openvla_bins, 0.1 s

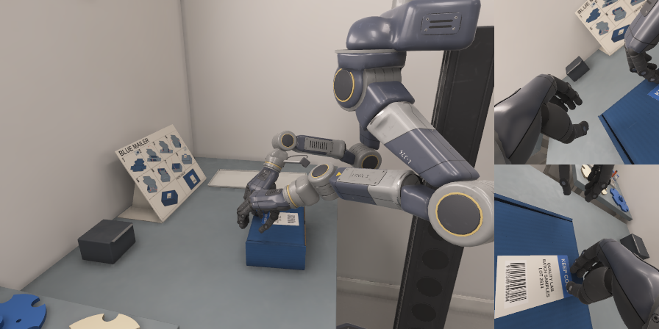R 52 151 1011, -2 93 36, -67 26 -70, 15, tips 15 32 124, 20 62 126, 4 62 125, -13 62 122, -28 64 109. L 19 160 842, -33 84 43, 89 43 -17, 30, tips 15 -24 124, 21 -69 125, 4 -69 125, -13 -69 121, -28 -72 109. Base. Camera 1388, -3 -94 -35

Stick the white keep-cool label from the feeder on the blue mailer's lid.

128 128 128 128 128 128 43 128 128 128 128 128 128 128 128 128 128 128 128 128 128 128 132 130 140 121 146 118 62 128 126 128 128 131 128 128 130 128 128 130 128 128 130 128 128 128 128
